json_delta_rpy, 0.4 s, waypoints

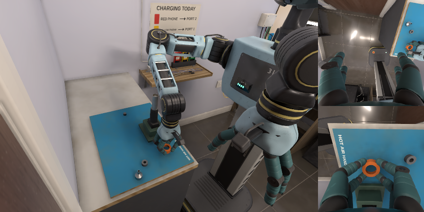R 420 -98 45, -1 0 -100, 99 -10 -1, 18, tips 19 -17 131, 19 18 131, -19 17 131, -19 -17 131. L 457 176 303, 0 0 -100, 0 -100 0, 112, tips 19 66 131, 19 -66 131, -19 -66 131, -19 66 131. Base. Camera 729 237 586, -48 -64 -59, -83 55 7

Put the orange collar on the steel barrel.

{"right": {"position": {"x": 2.0, "y": -37.2, "z": 85.3}, "rotation": {"roll": -0.3, "pitch": 3.6, "yaw": 13.0}, "grip": 0.03, "thumb": {"thumb_x": -1.0, "thumb_y": 8.5, "thumb_z": -3.0}, "index": {"index_x": 0.0, "index_y": -15.1, "index_z": -5.6}, "middle": {"middle_x": 0.0, "middle_y": -14.6, "middle_z": -5.5}, "ring": {"ring_x": 0.0, "ring_y": 14.6, "ring_z": -5.6}}, "left": {"position": {"x": -0.1, "y": -0.1, "z": 0.1}}, "base": {"forward": -0.1, "left": -0.1, "turn_left": 0.0}}
